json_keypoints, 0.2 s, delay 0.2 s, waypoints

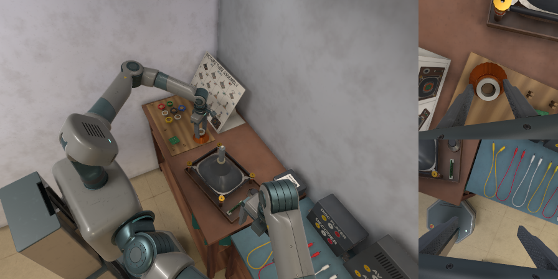R 348 -400 379, 0 0 -100, 0 -100 0, 128. L 648 272 58, 0 0 -100, -94 -34 0, 64. Base. Camera 54 -508 1144, 42 50 -76, 78 -63 2
{"right": {"points": [348.1, -399.8, 498.9, 348.0, -325.8, 378.9, 347.8, -473.8, 379.0]}, "left": {"points": [647.6, 272.9, 178.3, 608.4, 257.9, 58.4, 686.9, 286.8, 58.2]}, "base": [0.0, 0.0, 0.000]}

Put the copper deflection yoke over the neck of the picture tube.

{"right": {"points": [347.9, -400.3, 498.8, 347.9, -326.4, 378.7, 347.7, -474.4, 378.8]}, "left": {"points": [647.1, 273.1, 177.2, 615.4, 261.3, 57.2, 679.1, 284.0, 57.2]}, "base": [0.1, -0.2, -0.001]}
